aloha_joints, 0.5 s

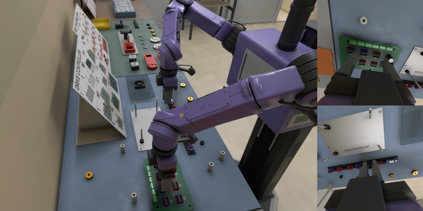R joints 123 45 61 121 -45 -90 99, 417 -143 100, 0 1 -100, -10 -99 -1, 15. L joints 135 13 23 91 -15 -62 40, 545 172 66, 0 -1 -100, -10 -99 1, 78. Torso joints 657. Base. Camera 707 562 696, -26 -72 -64, -95 32 3
[2.358, 0.222, 0.410, 1.591, -0.261, -1.082, 0.700, 0.83, 2.153, 0.794, 1.070, 2.106, -0.792, -1.564, 1.731, 0.16, 0.657, 0.000, 0.000, 0.000]

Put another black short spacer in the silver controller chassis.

[2.360, 0.222, 0.410, 1.592, -0.260, -1.084, 0.701, 0.83, 2.133, 0.880, 1.041, 2.037, -0.815, -1.610, 1.612, 0.00, 0.656, 0.000, 0.000, 0.000]
